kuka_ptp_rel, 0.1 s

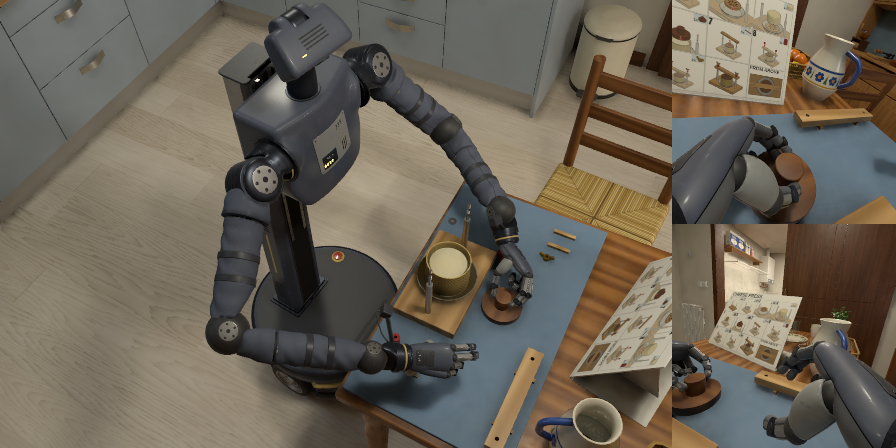R joints 42 60 -65 96 146 -7 -47, 585 -193 892, 24 67 -70, 88 16 45, 54, tips 15 12 124, 23 81 125, 6 81 125, -10 40 66, -21 39 59. L joints 31 27 -45 84 57 -31 44, 599 28 820, 0 -79 -61, -100 0 0, 35, tips 15 -22 124, 23 -72 125, 6 -72 125, -10 -40 65, -22 -39 59. Torso joints 692. Base. Camera 842 -858 2295, -40 46 -79, 81 57 -8

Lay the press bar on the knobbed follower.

L: GRIP(17.9)
L: SET_thumb({thumb_x 0.5, thumb_y -4.9, thumb_z -1.7})
L: SET_index({index_x -0.1, index_y 4.0, index_z -1.3})
L: SET_middle({middle_x 0.0, middle_y 3.9, middle_z -1.6})
L: SET_ring({ring_x 0.0, ring_y 0.0, ring_z -2.8})
L: SET_little({little_x 0.6, little_y -1.0, little_z -2.3})
